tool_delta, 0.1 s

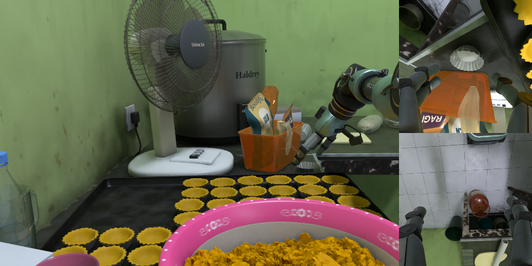R 889 176 769, 0 100 0, -99 0 15, 126, tips 0 -75 146, 12 74 147, -12 74 147. L 270 282 932, -35 81 47, -71 10 -69, 83, tips 0 51 146, 12 -49 147, -12 -49 147. Camera 1158, -1 22 97, 100 5 0

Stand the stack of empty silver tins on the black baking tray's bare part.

R500500501 L503499506500500500491t500494500i500504500m500504500
